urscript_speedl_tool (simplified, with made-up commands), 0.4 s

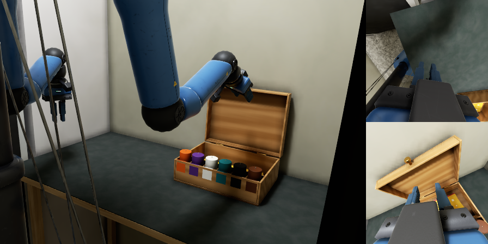R 228 200 1104, 45 55 71, 73 23 -64, 42. L -457 325 1133, 0 100 0, 80 0 60, 18. Base. Camera 527, 1 27 96, 100 -4 0

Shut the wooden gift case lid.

right: speedl(in_tool([0.084, -0.062, 0.058, 0.12, 0.45, -0.44]), a=5)
right: rq_move(140)
left: speedl(in_tool([0.000, 0.000, 0.000, 0.00, 0.00, 0.00]), a=5)
left: rq_move(206)
set_base([0.000, 0.000, 0.000])
